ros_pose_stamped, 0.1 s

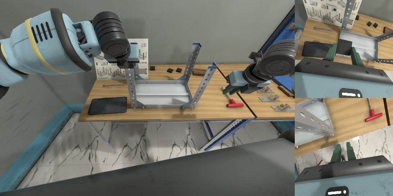R 409 -424 236, 33 -9 -94, -26 -96 0, 18. L 570 -4 322, 64 -14 -76, -18 -98 2, 43. Base. Head -10 49. Camera 138 -13 577, 65 -11 -75, -17 -99 0
right_pose: {position: {x: 0.4090, y: -0.4240, z: 0.2359}, orientation: {x: 0.976, y: -0.130, z: 0.171, w: 0.025}}
right_gripper: {position: 0.0178}
left_pose: {position: {x: 0.5703, y: -0.0045, z: 0.3219}, orientation: {x: 0.934, y: -0.083, z: 0.346, w: 0.042}}
left_gripper: {position: 0.0433}
base: {forward: 0.0000, left: 0.0000, turn_left: 0.000}
head: {pan: -0.172, tilt: 0.850}

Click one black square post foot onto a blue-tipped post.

right_pose: {position: {x: 0.4106, y: -0.4240, z: 0.2364}, orientation: {x: 0.976, y: -0.130, z: 0.171, w: 0.025}}
left_pose: {position: {x: 0.5699, y: -0.0045, z: 0.3089}, orientation: {x: 0.938, y: -0.085, z: 0.333, w: 0.039}}
left_gripper: {position: 0.0333}
base: {forward: 0.0002, left: 0.0000, turn_left: 0.000}
head: {pan: -0.175, tilt: 0.850}
